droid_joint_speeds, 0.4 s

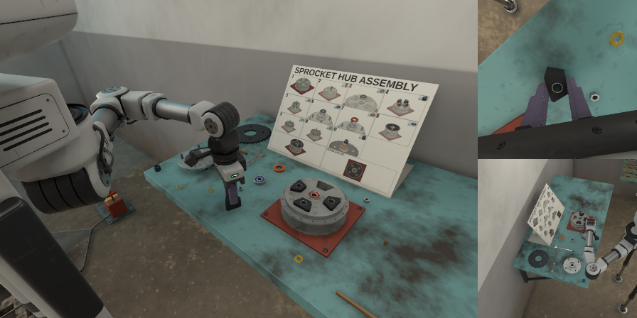R joints -44 89 89 142 90 92 123, 512 -136 37, 1 0 -100, 65 76 1, 26. Torso joints 596. Base. Camera 75 -438 500, 71 44 -55, 47 -88 -9

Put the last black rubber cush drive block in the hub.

[0.17, 0.16, -0.30, -0.15, -0.33, 0.09, -0.59, 0.77, 0.000, 0.000, 0.000, 0.000]
